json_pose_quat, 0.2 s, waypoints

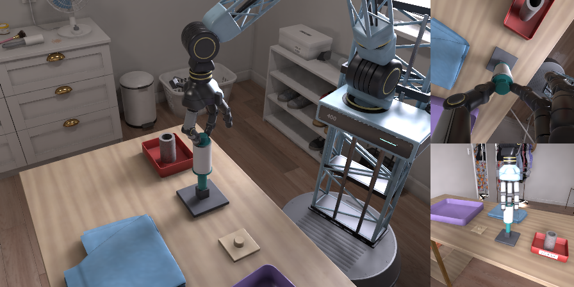R 645 -213 261, -1 0 -100, -98 -17 1, 29, tips 0 -26 175, 30 94 176, 0 26 178, -30 94 176. Camera 1285 475 907, -58 -57 -59, -71 70 1
{"arm": {"position": [0.645, -0.213, 0.261], "rotation": [0.003, 0.766, -0.642, -0.005], "gripper": 0.029, "thumb": [0.000, -0.026, 0.175], "index": [0.030, 0.094, 0.176], "middle": [0.000, 0.026, 0.178], "ring": [-0.030, 0.094, 0.176]}}

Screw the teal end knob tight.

{"arm": {"position": [0.645, -0.213, 0.262], "rotation": [0.003, 0.764, -0.646, -0.005], "gripper": 0.030, "thumb": [0.000, -0.027, 0.175], "middle": [0.000, 0.027, 0.178]}}
